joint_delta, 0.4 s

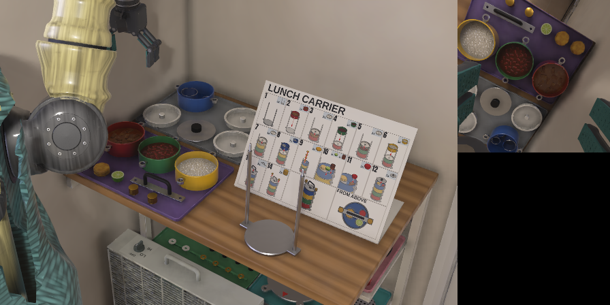R joints 154 13 -10 118 -13 -35 30, 628 -379 1198, 1 0 -100, 57 82 0, 112. Torso joints 815. Base. Camera -882 -269 1985, 79 -20 -59, -23 -97 2

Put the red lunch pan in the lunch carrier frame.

R432468500485570549597486 B500500500
